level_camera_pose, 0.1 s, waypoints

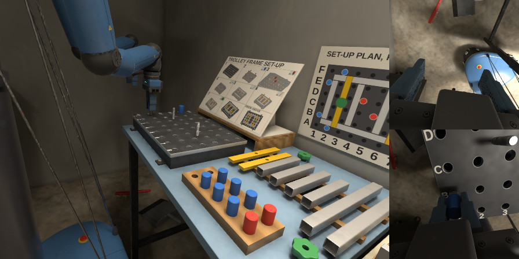R -169 242 901, 0 100 0, 51 0 -86, 24. L -350 199 1251, 0 100 0, 55 0 -83, 94. Base. Camera 331, 3 34 94, 100 -9 0
R458560475500600500551500414024 L412550563500600500555500417094 B500500500

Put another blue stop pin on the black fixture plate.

R458562475500600500551500414013
